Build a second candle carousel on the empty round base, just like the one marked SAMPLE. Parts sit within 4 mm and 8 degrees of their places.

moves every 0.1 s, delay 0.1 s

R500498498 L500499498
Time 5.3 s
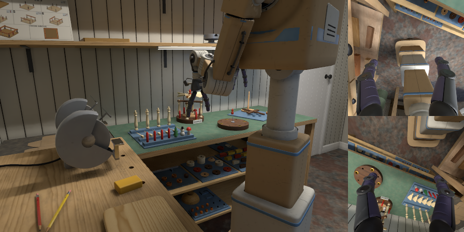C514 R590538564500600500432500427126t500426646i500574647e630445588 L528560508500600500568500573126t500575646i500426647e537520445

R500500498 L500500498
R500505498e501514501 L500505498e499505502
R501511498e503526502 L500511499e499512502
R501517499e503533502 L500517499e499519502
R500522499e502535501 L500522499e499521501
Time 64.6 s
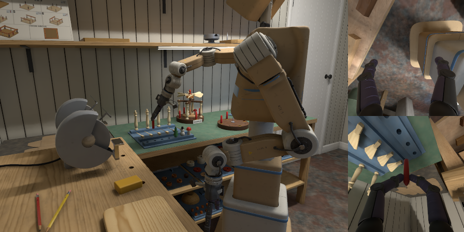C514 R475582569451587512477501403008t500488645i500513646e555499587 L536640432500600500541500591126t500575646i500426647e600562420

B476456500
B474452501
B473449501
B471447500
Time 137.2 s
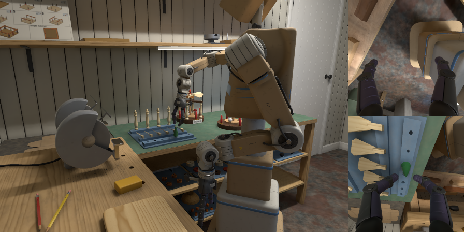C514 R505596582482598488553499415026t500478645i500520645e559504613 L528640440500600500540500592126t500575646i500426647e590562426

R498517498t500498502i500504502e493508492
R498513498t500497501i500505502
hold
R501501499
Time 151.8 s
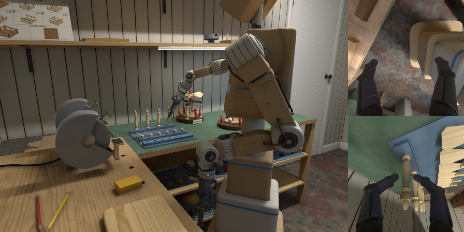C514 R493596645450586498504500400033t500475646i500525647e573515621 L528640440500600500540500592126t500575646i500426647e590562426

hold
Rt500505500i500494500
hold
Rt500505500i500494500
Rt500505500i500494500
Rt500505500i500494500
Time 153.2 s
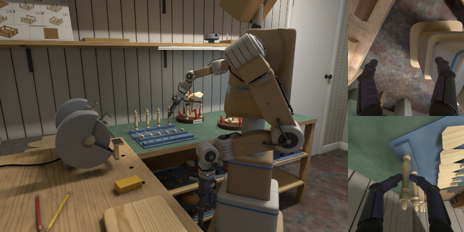C514 R493596645450587498504500400012t500485646i500514647e574515621 L528640440500600500540500592126t500575646i500426647e590562426

hold
R501493498
R501488498
R501484498
R501483498
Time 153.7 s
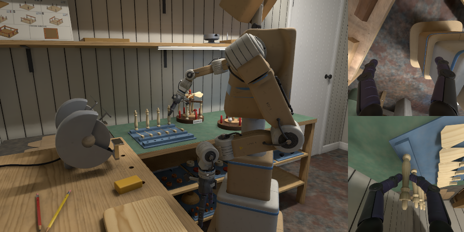C514 R493593645450587498504500400012t500485646i500514647e575513622 L528640440500600500540500592126t500575646i500426647e590562426

R500481499
R501481499
R501487498
R501494498
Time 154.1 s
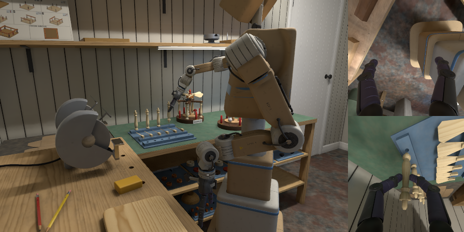C514 R493587645450586498503500400012t500485646i500514647e576510624 L528640440500600500540500592126t500575646i500426647e590562426

hold
hold
hold
R509498500
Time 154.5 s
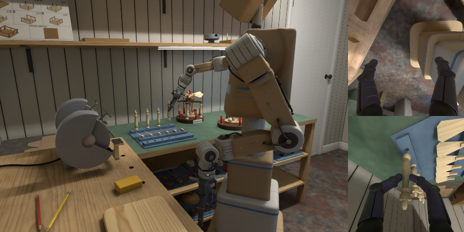C514 R493587645450587498504500400012t500485646i500514647e576510624 L528640440500600500540500592126t500575646i500426647e590562426

R519498502500501500500
R533498506500507500500
R542499507500514500500
R550499508500521500500
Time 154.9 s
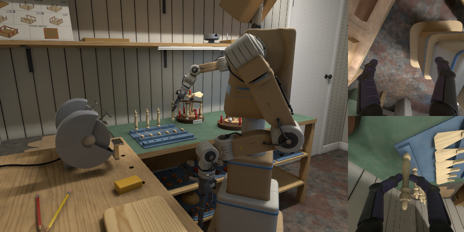C514 R505587648450587503494500400012t500485646i500514647e590510629 L528640440500600500540500592126t500575646i500426647e590562426

R554499508500526500500
R554498508500529500500
R552499507500530500500
R553499507500532500500
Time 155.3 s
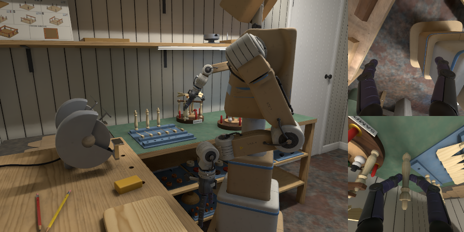C514 R527587652455586523456501410012t500485646i500514647e610509632 L528640440500600500540500592126t500575646i500426647e590562427

R554499507500533500500
R554499506500533499500
R554499506499533499500
R552499506500532499500
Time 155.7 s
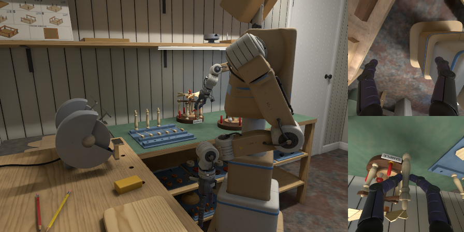C514 R549587655470586541420501440012t500485646i500514647e621506632 L528640440500600500540500592126t500575646i500426647e590562426

R553499507500533499500
R553500508500531499500
R553500508500528499500
R551501508500524499500
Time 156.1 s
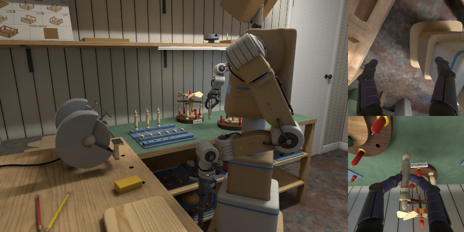C514 R572587659490586549402501479012t500485646i500514647e626504631 L528640440500600500540500592126t500575646i500426647e590562426

R546501508500519499500
R535502506500511499500
R524501504
R512499501
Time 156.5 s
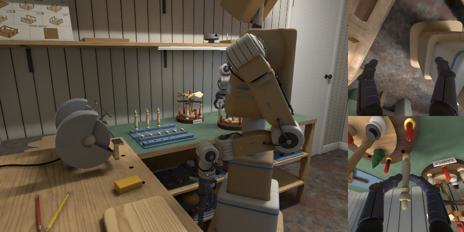C514 R587589662500586550400502497012t500485646i500514647e633501629 L528640440500600500540500592126t500575646i500426647e590562426

R504498499
hold
hold
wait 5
R500501499t500518491i500474487
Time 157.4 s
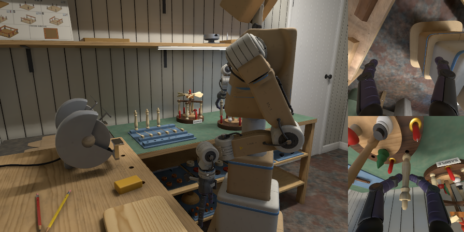C514 R588589662500586550400502497012t500485646i500514647e634500629 L528640440500600500540500592126t500575646i500426647e590562426

R501504499t500523488i500468482
R501504499
R500502498500500501500t500523488i500467481
R500502498
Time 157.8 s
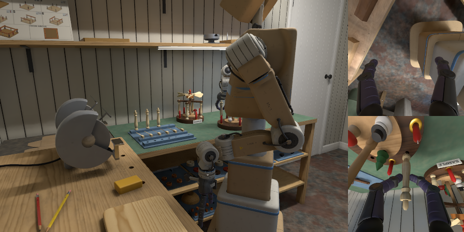C514 R588591662500586550400501497011t500486645i500514646e634501629 L528640440500600500540500592126t500575646i500426647e590562426

R501502499
R501502499
R501502499
hold
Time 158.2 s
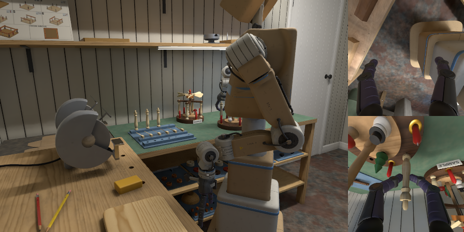C514 R588592662499586550400501497011t500486645i500514646e634501629 L528640440500600500540500592126t500575646i500426647e590562426

hold
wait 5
R500501498
R500504499
R500505499
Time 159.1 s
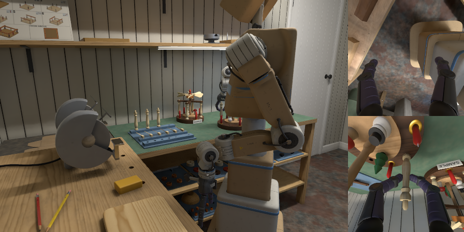C514 R588593662499586550400501497011t500486645i500514646e633501629 L528640440500600500540500592126t500575646i500426647e590562426

R500505499
hold
hold
hold
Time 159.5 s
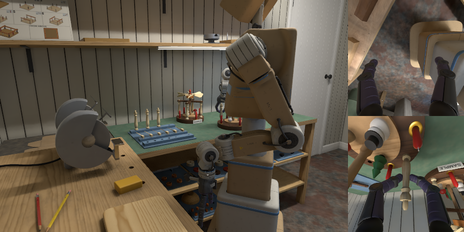C514 R588595662499586550400501497011t500486645i500514646e633502629 L528640440500600500540500592126t500575646i500426647e590562426

Rt500517492i500474487
Rt500506498i500491497
Rt500499500i500501500
Rt500497500i500503500
Rt500495500i500505500
Rt500490500i500510500
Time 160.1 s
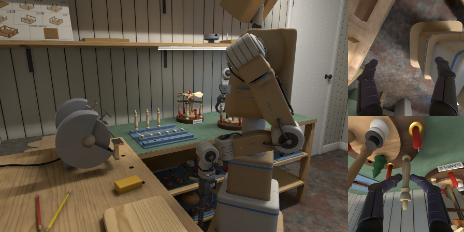C514 R588595662499586550400501497017t500483646i500517647e633502629 L528640440500600500540500592126t500575646i500426647e590562426

Rt500491500
Rt500495500i500506500
Ri500502500
hold
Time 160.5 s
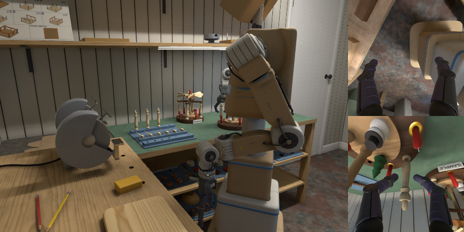C514 R588595662499586550400501497033t500475646i500525647e633502629 L528640440500600500540500592126t500575646i500426647e590562426

R500498497
R498497492
R495496486
R485495479500497500500
R474494477500494500500
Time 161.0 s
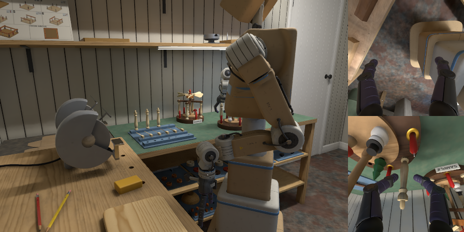C514 R585594657498587550400501495033t500475646i500525647e630503630 L528640440500600500540500592126t500575646i500426647e590562426

R462493483500491500500
R452493491500488500500
R448493499500486500500
R447494503500484500500
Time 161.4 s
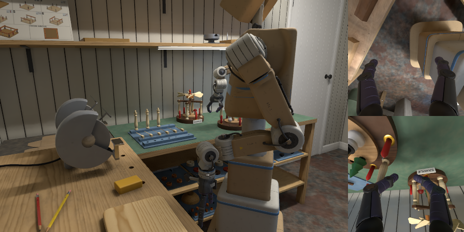C514 R566592653490587549402501479033t500475646i500525647e620509631 L528640440500600500540500592126t500575646i500426647e590562426

R448494504500483500500
R448493503501483500500
R448493499501483501500
R448493496500482501500e475503499
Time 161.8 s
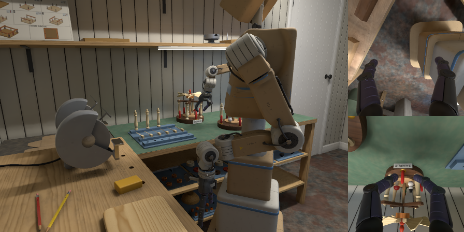C514 R544591655479587545410501456033t500475646i500525647e609512632 L528640440500600500540500592126t500575646i500426647e590562426

R449494492500482501500e474502498
R448493488500482501500e470502496
R450494483500482501500
R452493479500482501500
